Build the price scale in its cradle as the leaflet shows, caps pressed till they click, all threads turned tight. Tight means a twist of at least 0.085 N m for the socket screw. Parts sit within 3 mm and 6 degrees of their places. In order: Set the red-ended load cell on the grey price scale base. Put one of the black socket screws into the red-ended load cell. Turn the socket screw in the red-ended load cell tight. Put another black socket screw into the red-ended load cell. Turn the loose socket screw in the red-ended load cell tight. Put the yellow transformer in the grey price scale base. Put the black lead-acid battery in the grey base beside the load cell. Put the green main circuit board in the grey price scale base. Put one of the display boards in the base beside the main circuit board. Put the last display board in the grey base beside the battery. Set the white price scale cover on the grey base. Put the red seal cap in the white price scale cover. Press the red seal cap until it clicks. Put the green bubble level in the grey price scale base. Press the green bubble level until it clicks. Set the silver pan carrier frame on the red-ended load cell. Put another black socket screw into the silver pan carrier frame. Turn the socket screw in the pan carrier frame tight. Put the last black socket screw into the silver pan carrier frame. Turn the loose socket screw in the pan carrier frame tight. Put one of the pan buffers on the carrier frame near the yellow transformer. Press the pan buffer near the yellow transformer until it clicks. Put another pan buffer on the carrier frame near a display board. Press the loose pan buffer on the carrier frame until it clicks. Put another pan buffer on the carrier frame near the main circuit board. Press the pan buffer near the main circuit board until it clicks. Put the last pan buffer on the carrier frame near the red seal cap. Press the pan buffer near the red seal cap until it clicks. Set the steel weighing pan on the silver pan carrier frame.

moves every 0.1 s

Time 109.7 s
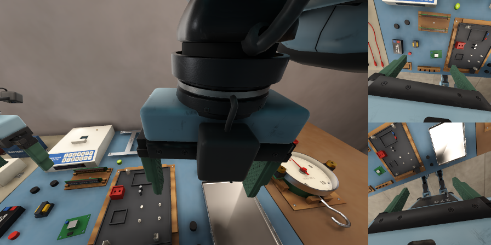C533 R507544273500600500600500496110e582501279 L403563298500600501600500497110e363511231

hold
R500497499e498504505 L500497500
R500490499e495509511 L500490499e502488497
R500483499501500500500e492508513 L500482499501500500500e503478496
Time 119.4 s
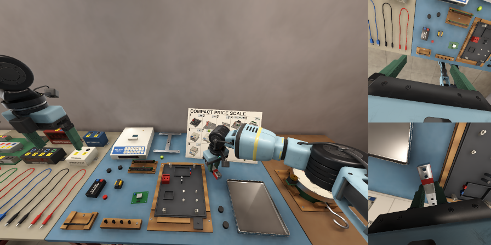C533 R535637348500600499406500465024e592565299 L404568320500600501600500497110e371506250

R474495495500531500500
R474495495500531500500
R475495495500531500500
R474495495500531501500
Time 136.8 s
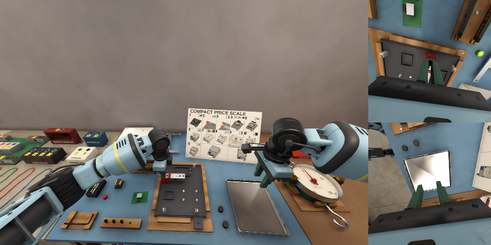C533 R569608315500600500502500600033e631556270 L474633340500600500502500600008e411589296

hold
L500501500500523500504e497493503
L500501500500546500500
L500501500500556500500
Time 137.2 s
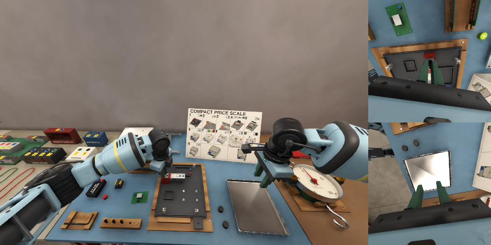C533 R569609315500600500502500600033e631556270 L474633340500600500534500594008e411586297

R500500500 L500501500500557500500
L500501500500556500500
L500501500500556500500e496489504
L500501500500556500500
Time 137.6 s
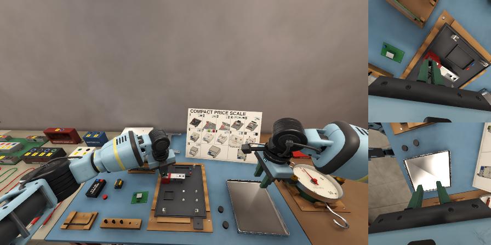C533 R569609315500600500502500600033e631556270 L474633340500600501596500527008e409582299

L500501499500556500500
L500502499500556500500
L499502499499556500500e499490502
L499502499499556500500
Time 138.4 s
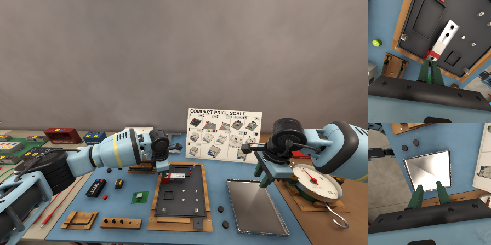C533 R569609315500600500502500600033e631556270 L475633340500600500517500401008e408575301

L499502500500555500500
L499502500500556500500
L499502500500556500500
L499502500500556500500
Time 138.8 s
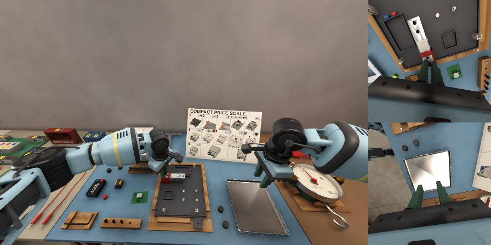C533 R569609315500600500502500600033e631556270 L474633340500600500438500422008e408572301

L499502500500556500500e500492502
L499502500501556500500
L499502500501556500500
L499502500500556500500
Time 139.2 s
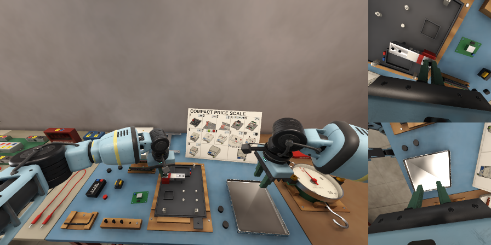C533 R569609315500600500502500600033e631556270 L474633340500600501400500494008e408570302

L499502500500556500500
L500502500500556500500e501494502
L500502500500552500500
L500502500500532500500
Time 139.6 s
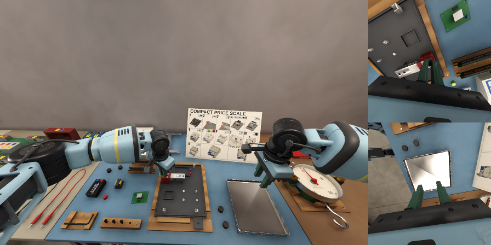C533 R569609315500600500502500600033e631556270 L474633340500600500420500560008e408567303

L500502500500512500500
L500502500500502500500
hold
L500501500500499500510
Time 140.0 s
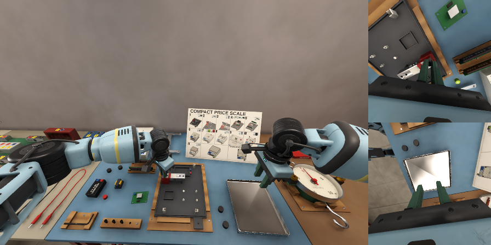C533 R569608315500600500502500600033e631556270 L474633340500600500427500569008e408567303

L500501500500494500505
L500500500500486500500
L500499500500468500500
L500499500500451500500
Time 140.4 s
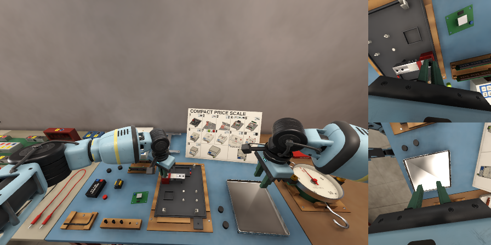C533 R569608315500600500502500600033e631556270 L474633340500600500413500549008e408568302

L500499500500444500500e500502499
L500500500500443501500
L500500501500443501500
L500501500499443500500
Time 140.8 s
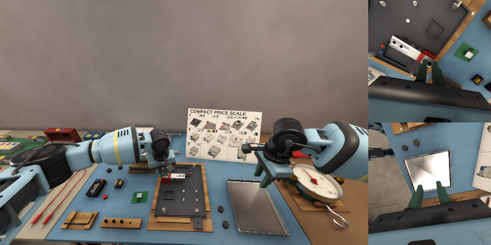C533 R569609315500600500502500600033e631556270 L474633340499600500405500468013e408570302

L500500500500442500500e499505499
L499500500500442500500
L500500500500443501500
L500500500500442501500
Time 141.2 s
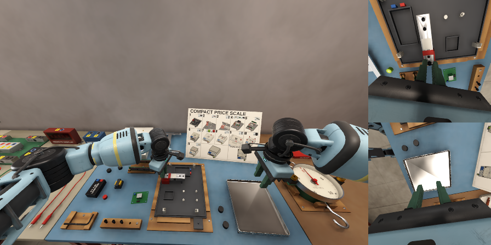C533 R569608315500600500502500600033e631556270 L474633340500600500463500407013e408573301

L501501500500443500500e501504499
L500501500500443500500
L499500500500443500500
L500500499499442500500
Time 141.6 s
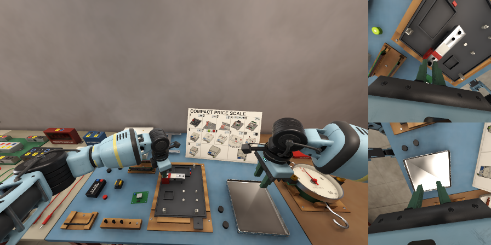C533 R569608315500600500502500600033e631556270 L474633340500600500555500417013e408575301

L500500500500442500500
L500501500500443501500e501506498
L500500500500443500500
L500500500500443500500
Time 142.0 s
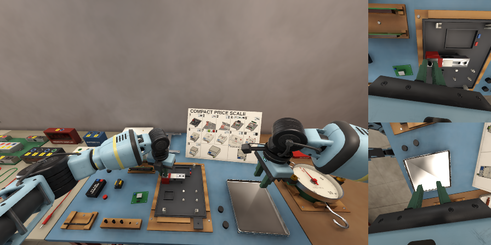C533 R569608315500600500502500600033e631556270 L474633340500600500597500477013e408579300

L500501500500442500500
L501500500500442500500e502507498
L501500500500443500500
L500500500499443500500
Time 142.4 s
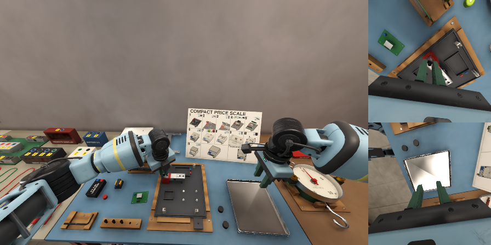C533 R569609315500600500502500600033e631556270 L474633340500600500574500567013e409583298

L500500500499443500500
L500500500500443500500e503508497
L500500500500443501500
L500500500500446501500
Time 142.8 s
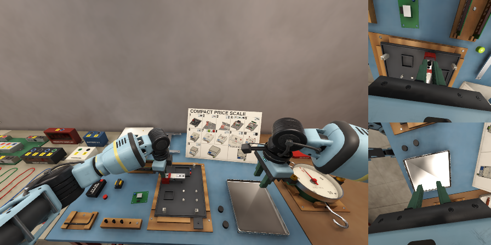C533 R569609315500600500502500600033e631556270 L474633340500600500509500600013e411587297

L500501500500466500500
L500501500500488500500
L500503500
L500507500
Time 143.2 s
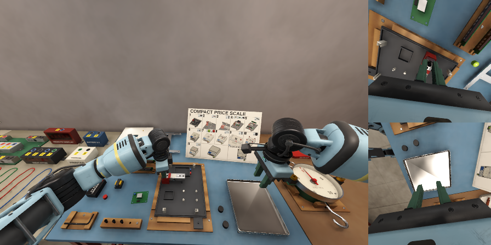C533 R569609315500600500502500600033e631556270 L474634340500600500478500598013e412589296

L500506500
hold
hold
hold
L500499500
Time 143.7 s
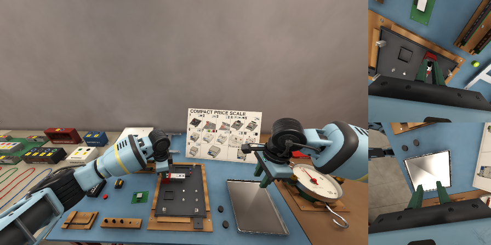C533 R569609315500600500502500600033e631556270 L474634340500600500479500598013e412590296

L500495500500500500493
hold
hold
hold
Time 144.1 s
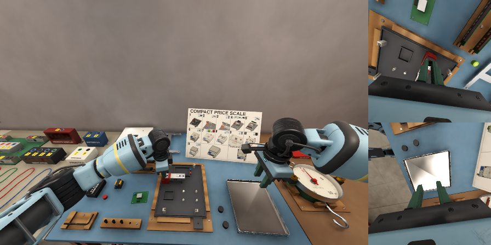C533 R569609315500600500502500600033e631556270 L474633340500600500479500598009e412589296

L500498500500504500500
L500498500500524500497
L500498500500545500500e495488505
L500498500500556500500
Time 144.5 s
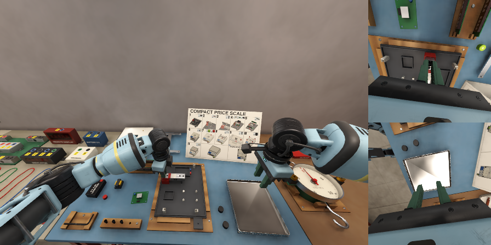C533 R569608315500600500502500600033e631556270 L474633340500600500524500597009e411587297

L500498500500557500500
L500498500500557499500
L500498500500557499500e496488504
L499499499500557500500
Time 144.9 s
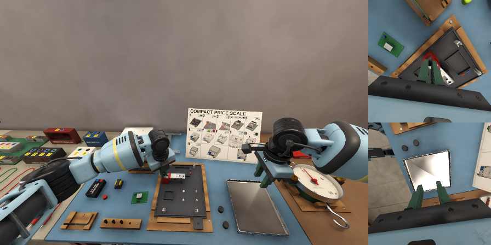C533 R569608315500600500502500600033e631556270 L474633340500600500589500546008e409582298

L499498500500557500500
L500498500500557500500
L500498500500557500500e499489503
L500499499500558500500
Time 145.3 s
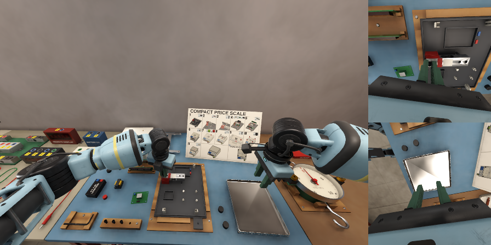C533 R569608315500600500502500600033e631556270 L474633340500600500593500462008e409579300

L500499500500557500500
L500499500500557500500
L500498500500557499500e498490503
L500498500500558499500
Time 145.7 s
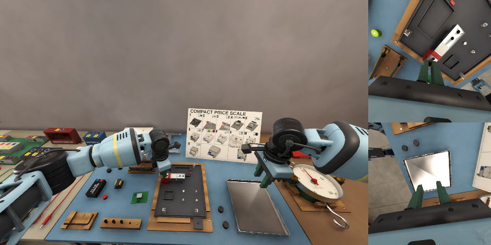C533 R569609315500600500502500600033e631556270 L474633340500600500532500405008e408575301

L500498499500557500500
L500498499501557500500
L500499500500558500500
L500499500500557500500e500491502
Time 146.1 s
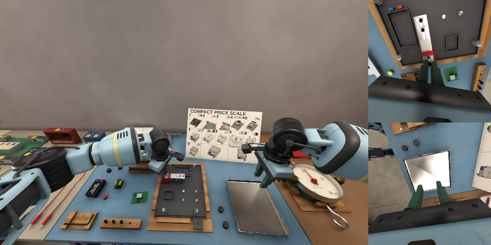C533 R569608315500600500502500600033e631556270 L474633340500600500450500413008e408573301

L500498500500557499500
L500499500500558499500
L500499500500558500500
L500499500501557500500
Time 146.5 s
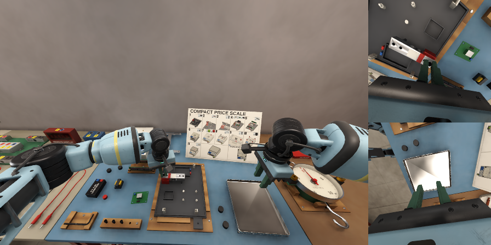C533 R569609315500600500502500600033e631556270 L474633340500600500402500482008e408570302

L500499499500557499500e500492502
L500499499500557499500
L500499499500555500500
L500499499500539500500
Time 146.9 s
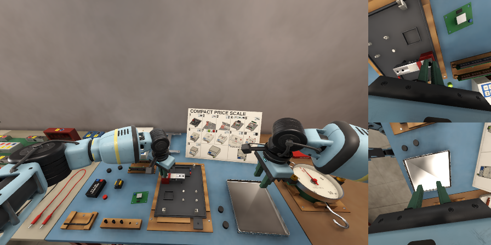C533 R569609315500600500502500600033e631556270 L474633340500600500419500558008e408568302

L500499499500518500505
L500499500500485500500
L500499500500457500500e500501500
L500500500500444500500
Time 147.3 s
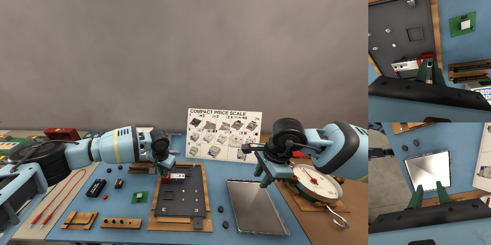C533 R569609315500600500502500600033e631556270 L474633340500600500404500529013e408568303

L500500500500442501500
L500500500499442501500
L500500500500441500500e500504499
L499500500500441500500
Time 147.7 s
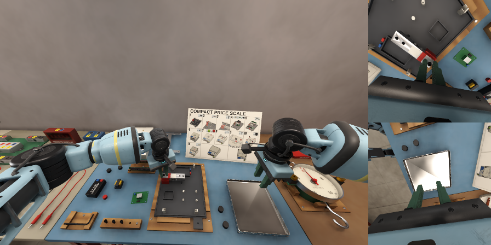C533 R569609315500600500502500600033e631556270 L474633340500600500416500445013e408570302

L499500500500441500500
L500500500500441501500
L500500500500442501500e501505499
L501500500500442500500
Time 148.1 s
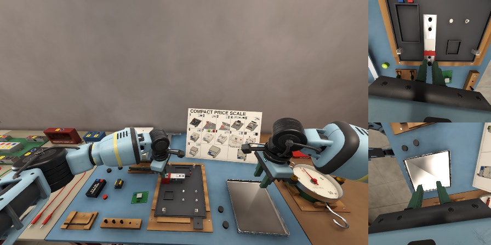C533 R569609315500600500502500600033e631556270 L474633340500600500477500403013e408573301

L500500500500441500500
L500500500500442500500
L500499500500441501500e501505499
L500500500499441501500
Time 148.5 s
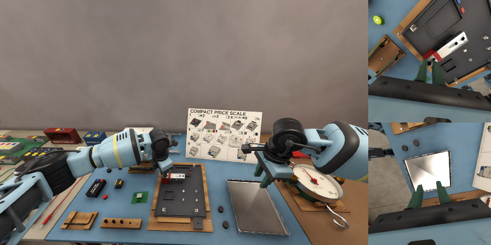C533 R569609315500600500502500600033e631556270 L474633340500600500560500420013e408576300

L500500500500442500500
L500500500500442500500e500507498
L500499500500441500500
L500500500500442500500
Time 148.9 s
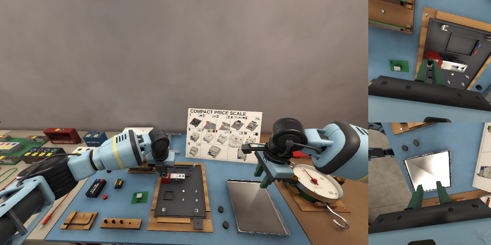C533 R569608315500600500502500600033e631556270 L474633340500600500600500506013e409579299

L500500500500442500500
L500500500500442501500e503507497
L500500500500442501500
L501500500500441500500
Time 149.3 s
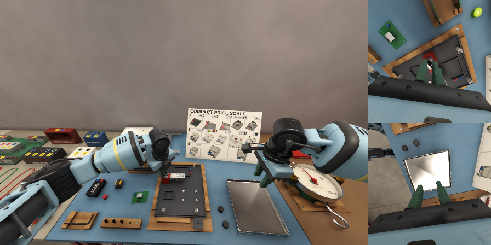C533 R569609315500600500502500600033e631556270 L474633340499600500560500580013e410583298

L500501500500442500500e502510497
L500500501500441500500
L500500501500445500500
L500500500500466500500
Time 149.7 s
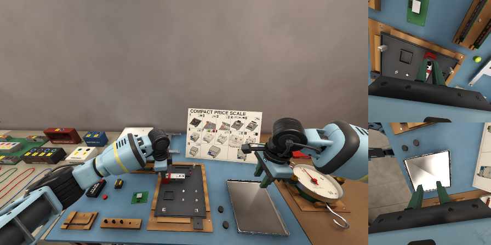C533 R569609315500600500502500600033e631556270 L474633340500600500483500599013e411588296

L500499500500488500500
hold
hold
L500500500500506500493
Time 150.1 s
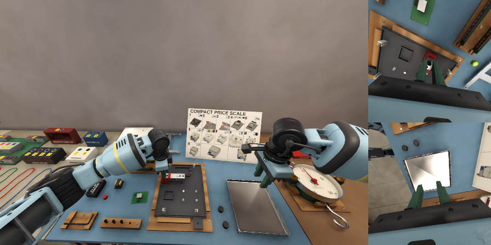C533 R569609315500600500502500600033e631556270 L474633340500600500479500598013e411589296

L500500500500514500500
L500500500500531500500e497491503
L500500500500548500500
R500500500 L500500500500555500500
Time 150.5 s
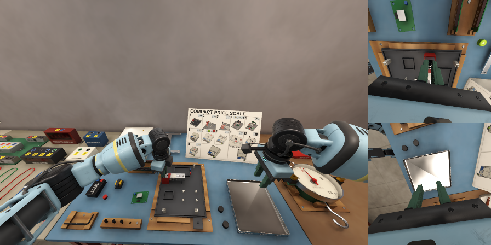C533 R569609315500600500502500600033e631556270 L474633340500600500533500595009e411586297

L500500500500556500497
L500500500500556499500e496489504
L500500500500557499500
L500501500500557500500
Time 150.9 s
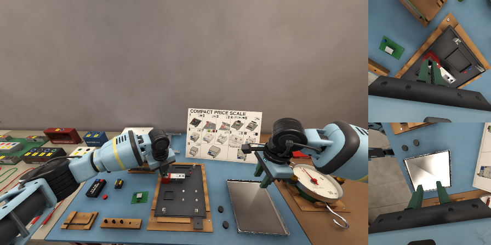C533 R569609315500600500502500600033e631556270 L474633340500600500592500539009e409582299

L500501500500556500500
L500501500500557500500e498490503
L500501500500556500500
L500501500500557500500
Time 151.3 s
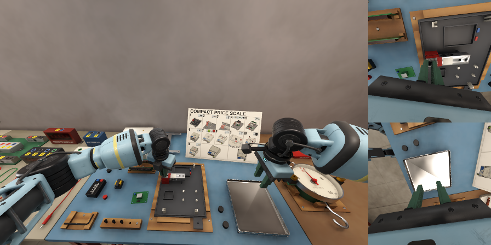C533 R569608315500600500502500600033e631556270 L474633340499600500590501457008e409578300

L500501500500556499500
L500501500500556499500
L500501500500556500500e499491502
L500501500500557500500
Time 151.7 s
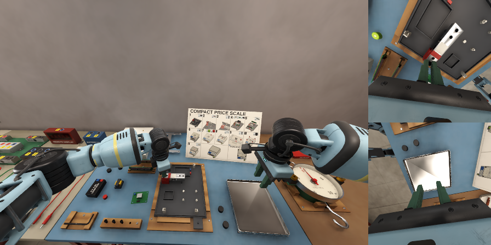C533 R569608315500600500502500600033e631556270 L474633340500600500528500404008e408575301

L500501500500556500500
L500501500500556500500
L500501499500556500500
L500501499500557499500e499492502
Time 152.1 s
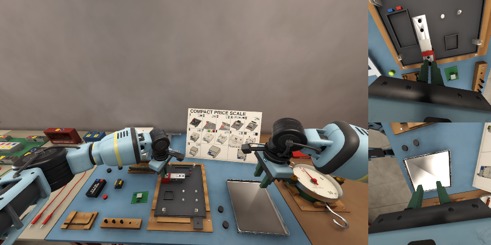C533 R569609315500600500502500600033e631556270 L474633340500600500447500415008e408572301

L500501499500557499500
L500501499500556500500
L500501500500556500500
L500501499500556500500
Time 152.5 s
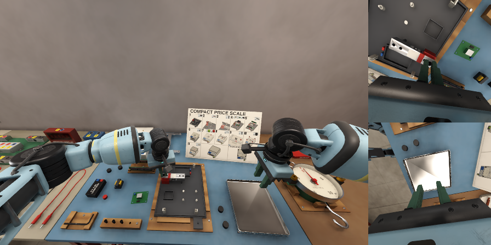C533 R569609315500600500502500600033e631556270 L474633340500600500401500483008e408570302

L500501499500556500500e500493502
L500501499500557500500
L500501499500553500500
L500501499499538499500
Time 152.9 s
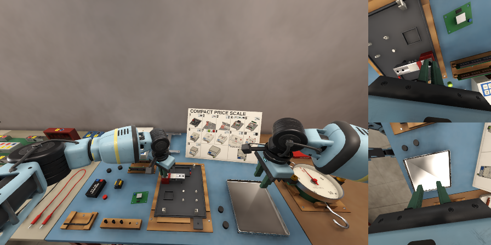C533 R569608315500600500502500600033e631556270 L474633340500600501419499558008e408567303

L500501499499518500506
L500501499500485500500
L500501500500457500500
L500499501500443500500e500502499
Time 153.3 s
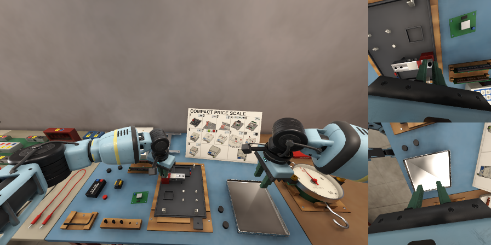C533 R569608315500600500502500600033e631556270 L474633340500600500404500529014e408568302

L500500501500441501500
L500499501500442501500
L500501499500442500500
L500500500500441500500e499504499
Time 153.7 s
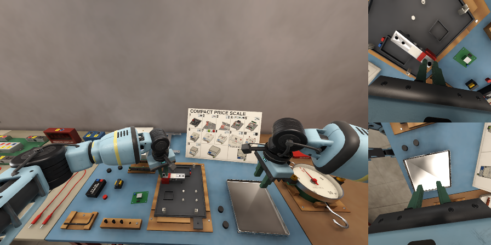C533 R569609315500600500502500600033e631556270 L474633340500600500416500445014e408570302

L500500500500442500500
L500499501500442500500
L500500500500442500500
L500501500499441501500
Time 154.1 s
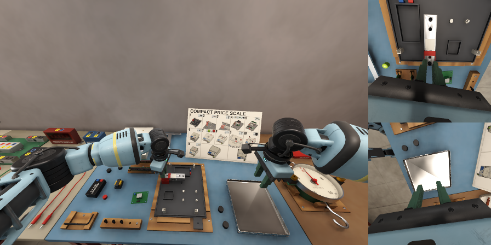C533 R569608315500600500502500600033e631556270 L474633340500600501477501403014e408573301

L500500499499441501500e501504499
L500500500500442501500
L500500500500442500500
L500501500500441500500
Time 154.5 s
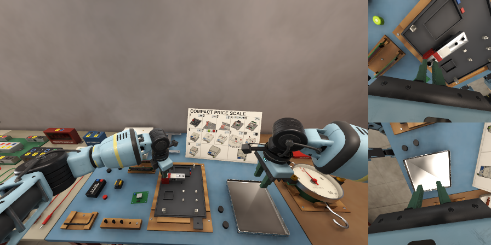C533 R569608315500600500502500600033e631556270 L474633340500600500560500420014e408576301

L500500500500442500500e500506498
L500500500500442500500
L500500500500441500500
L500500500500442501500
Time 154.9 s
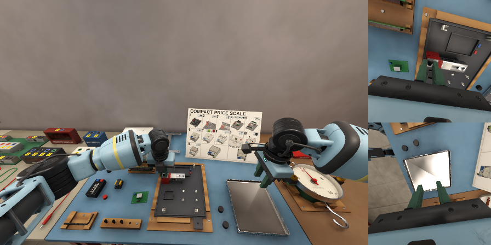C533 R569608315500600500502500600033e631556270 L474633340500600500600500506014e408579299

L500500500500442501500e502507498
L500501500500441500500
L501500500500441500500
L501500500500442500500
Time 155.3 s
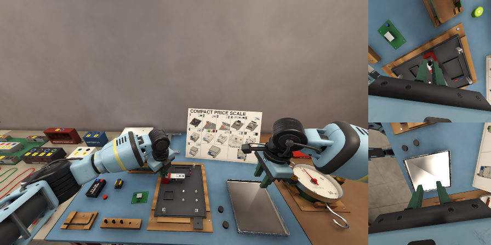C533 R569608315500600500502500600033e631556270 L474633340500600500560500580014e410583298

L500500500500442500500e502508497
L499500500500441500500
L500499501500445500500
L500501500500466500500
